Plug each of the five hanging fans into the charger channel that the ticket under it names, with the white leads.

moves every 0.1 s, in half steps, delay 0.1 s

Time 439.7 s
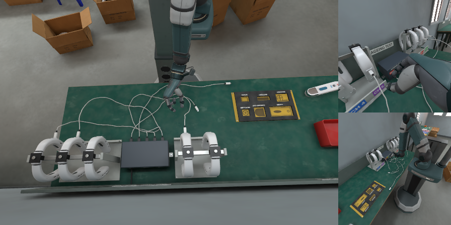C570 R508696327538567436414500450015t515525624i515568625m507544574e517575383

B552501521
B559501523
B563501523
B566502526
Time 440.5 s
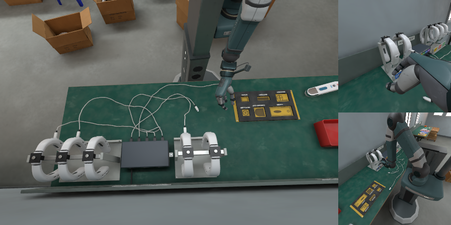C570 R573696331545567441421500439015t515525624i515568625m507544574e575575386

B538501516
R498500501 B527500510
B514500504
B501500496
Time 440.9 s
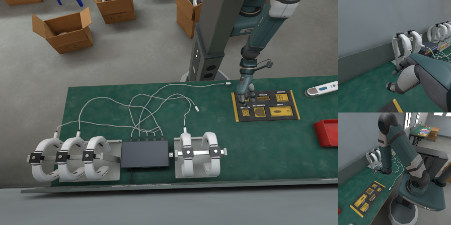C570 R593696333548567443423500436015t515525624i515568625m507544574e589575389

B489500483
B479501465
R497500499 B470502449
R497500499 B464502439
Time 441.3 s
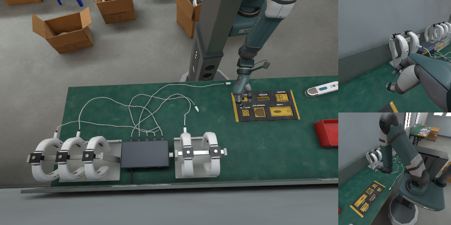C570 R579696332543567440419500441015t515525624i515568625m507544574e575575387

B461502435
R498500501 B461503433
B464502437
B470502448
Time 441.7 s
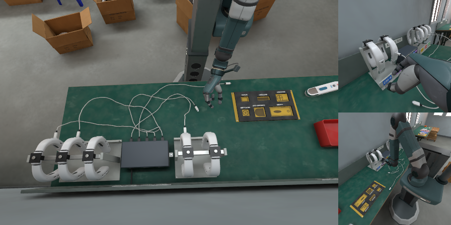C570 R540696333531567433409500458015t515525624i515568625m507544574e548575388

B478501462
B488501479
R504500501
hold
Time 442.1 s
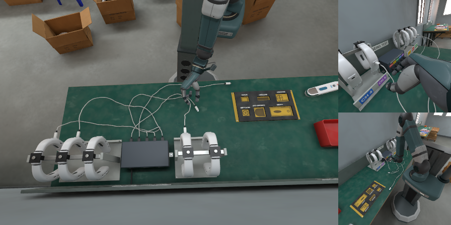C570 R521696336525567430406500467015t515525624i515568625m507544574e538575389

R502500499
hold
hold
hold
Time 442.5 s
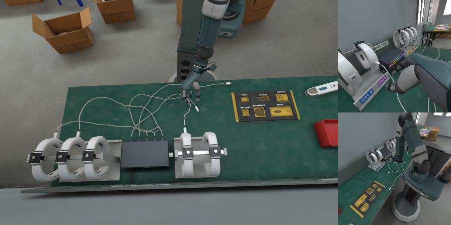C570 R522696336525567430406500466015t515525624i515568625m507544574e538575389

hold
R505538522500502500500 B500500500
R511578541
R516596552500502500500
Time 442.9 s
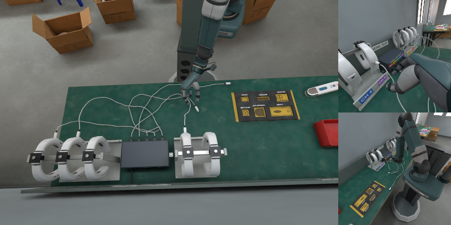C570 R523699338525567430406500467015t515525624i515568625m507544574e537578387

R521592554
R522588558500502500500
R520586552
R517580534
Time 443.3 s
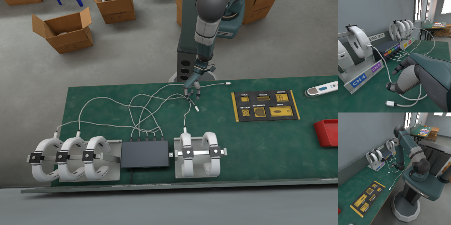C570 R527721350524567430405500468015t515525624i515568625m507544574e528608372

R511572515
R507562502500498500500
R505552494
R503532495
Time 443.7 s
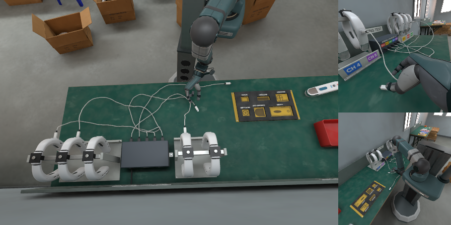C570 R530736353524567430405500467015t515525624i515568625m507544574e527624368

hold
hold
hold
R504508492500498500500
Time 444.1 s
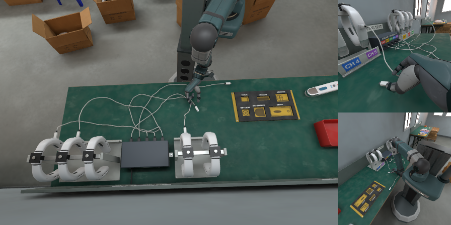C570 R530738353524567430406500467015t515525624i515568625m507544574e527625367

R508518485500496500500
R509522481500496500500
R509520481500496500500
R506518486500496500500
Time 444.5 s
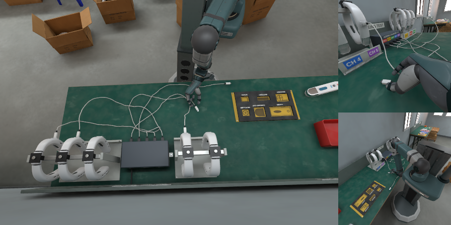C570 R531742349526567430406500465015t515525624i515568625m507544574e529628366

R505518490
R503514495
R502512499
R500508500
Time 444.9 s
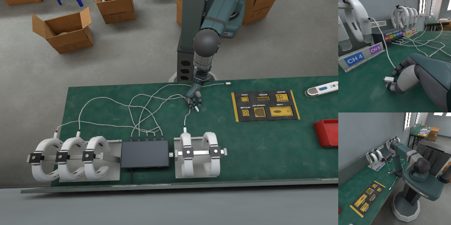C570 R532745348527567431407500463015t516526624i516568625m507544574e530631365

Rt499504499i500497499
Rt499511498i500490498m500500497
Rt500518495i502483495
Rt500517495i502484495m500500497
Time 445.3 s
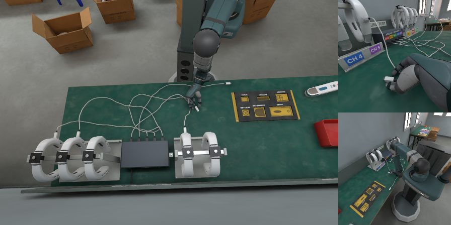C570 R532745348527566430407500463007t517531623i516564624m507544572e530631365

Rt499512496i501488496m500500497
Rm500500497
Rm500500497
Rt500513496i502489496m500500497
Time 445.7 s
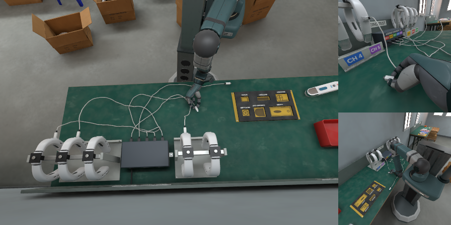C570 R532745348527566430407500463001t517536622i516559623m507544569e530631365

Rm500500497
hold
R500496500i501488496m500500497
R500488500
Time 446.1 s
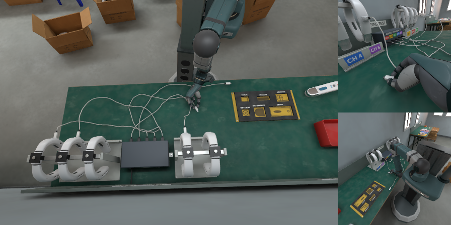C570 R532745348527567431407500463000t518536622i517559623m507544566e530631365

R500474500t499510497i501490497m500501498
R501464502t499505499i501495499
R499454498t499503500i500497500m500501499
R496446495
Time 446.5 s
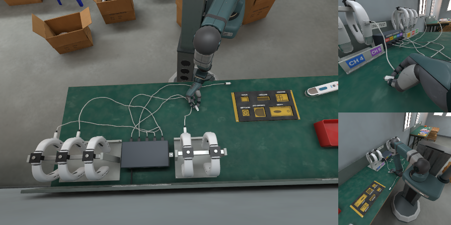C570 R532739348527567431407500463002t516536623i516560624m507545563e530623366

R491432486t500505499i501495499
R487420479501500502500i501494499
R485412473
R483410472501500502500t500506498i501493498
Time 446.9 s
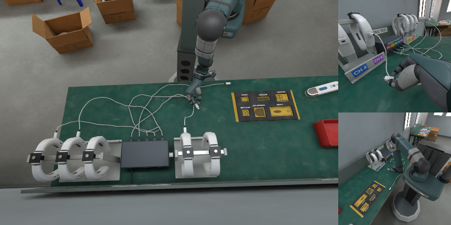C570 R530724345527567431407500463002t516536623i516560625m507545563e532604371

R483410472501500502500
R483412472501500502500t500507498
R480410471
R482416474501500502500
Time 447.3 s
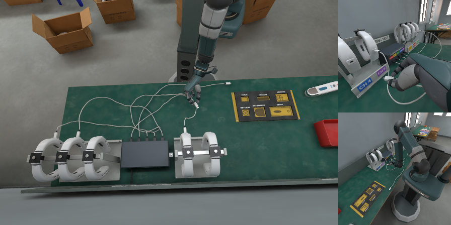C570 R527708339526568431407499463002t516536623i516559625m507545563e535587380

R489446485
hold
hold
R499502498
